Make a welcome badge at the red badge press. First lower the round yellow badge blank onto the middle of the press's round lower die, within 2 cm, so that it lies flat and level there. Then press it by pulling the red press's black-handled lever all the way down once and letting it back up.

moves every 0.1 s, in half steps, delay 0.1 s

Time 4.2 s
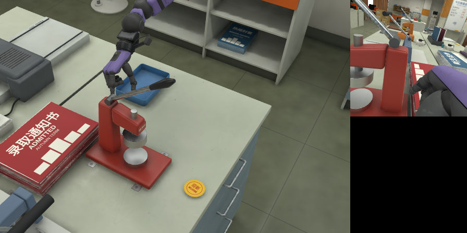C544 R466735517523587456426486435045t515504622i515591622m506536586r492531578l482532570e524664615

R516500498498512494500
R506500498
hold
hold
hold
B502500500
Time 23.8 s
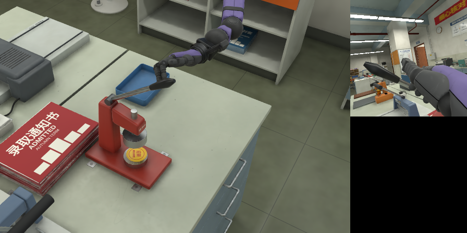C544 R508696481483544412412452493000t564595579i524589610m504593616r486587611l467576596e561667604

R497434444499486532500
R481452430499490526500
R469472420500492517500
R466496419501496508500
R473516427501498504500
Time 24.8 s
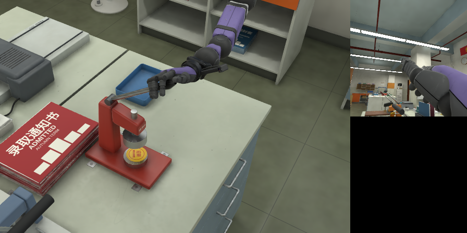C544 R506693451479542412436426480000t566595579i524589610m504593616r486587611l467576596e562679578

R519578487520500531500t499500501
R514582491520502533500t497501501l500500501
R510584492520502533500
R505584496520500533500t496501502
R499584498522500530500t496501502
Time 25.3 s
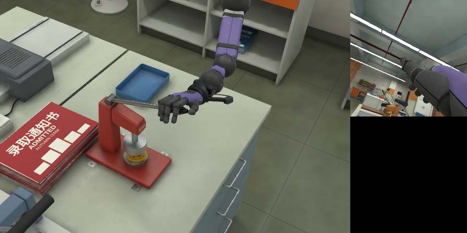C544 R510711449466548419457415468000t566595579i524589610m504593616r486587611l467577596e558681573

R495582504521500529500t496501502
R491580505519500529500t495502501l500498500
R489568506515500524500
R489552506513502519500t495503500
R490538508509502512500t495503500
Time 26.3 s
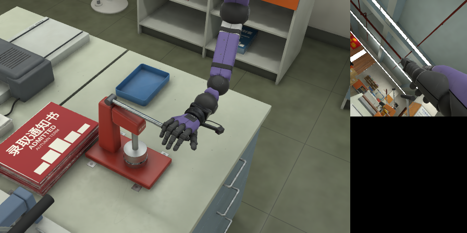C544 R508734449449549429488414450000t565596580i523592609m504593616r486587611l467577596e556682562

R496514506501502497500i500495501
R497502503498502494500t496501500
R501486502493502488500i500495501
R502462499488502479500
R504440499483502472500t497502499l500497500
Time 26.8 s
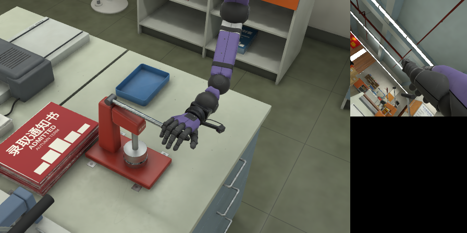C544 R508733449451550429484414451000t563595580i523588610m504593616r486587611l467577596e557682564

R502428499480502469500
R500426500480500467500t496503499
R495426504480500467500
R491426505480502467500t497503499i501500500
R486426509479502465500t497503499
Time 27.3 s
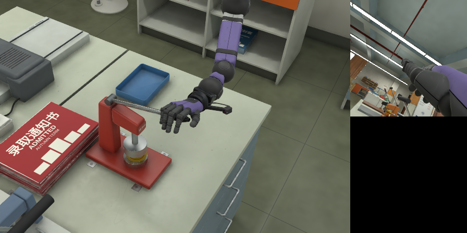C544 R510713448465549420460415465000t564595580i523587610m504593616r486587611l467576596e558681574

R483426511479502465500i500501500l500499500
R479428514479502465500
R476430515480500467500t495503499i500501500
R471432519482500468500
R470434524483502472500
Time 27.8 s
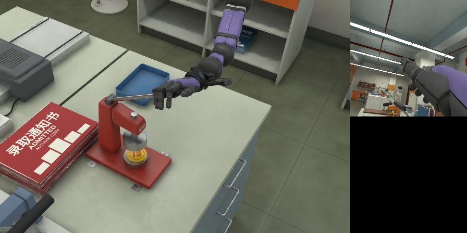C544 R507695450477544413440424478000t566595580i524588610m504593616r486587611l467577596e561679578

R474440535488502479500t494503499
R484448550491502488500
R510466569t499500500l500501500
R534484581t503498501
R548494591t504498501
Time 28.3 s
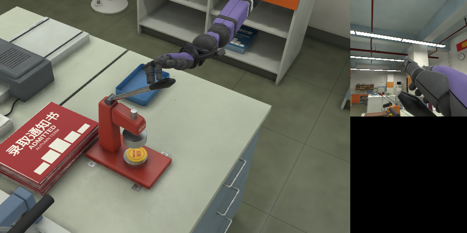C544 R503681461482539410429431484000t560598579i524588610m504593616r486587611l467575596e571676584

R551496588l500501500
R542498574
R530498553
R514498527
R505500509
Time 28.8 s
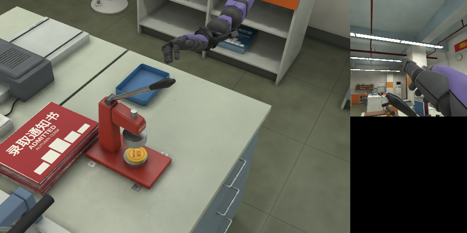C544 R514680481482539410429432484000t564596580i524588610m504593616r486587611l467576596e578664604

R499500498500500500500e506500498
hold
hold
R500500500
hold
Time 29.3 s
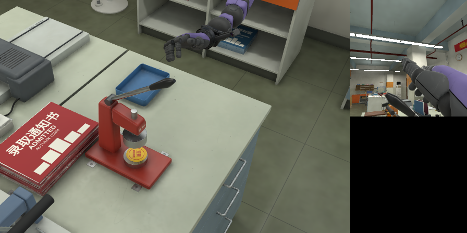C544 R514680482482539410429432484000t564596580i524588610m504593616r486587611l467577596e578663605

hold
hold
hold
hold
hold
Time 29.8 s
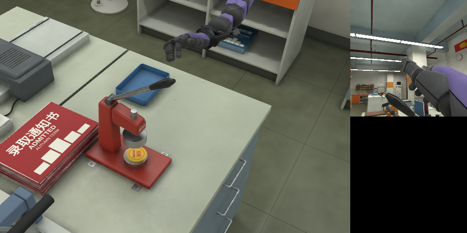C544 R515680482482539410429432484000t564596580i524588610m504593616r486587611l467577596e578663605

hold
hold
hold
hold
hold
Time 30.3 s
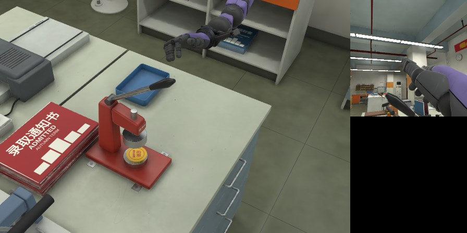C544 R515680482482539410429432484000t564596580i524588610m504593616r486587611l467577596e578663605

done
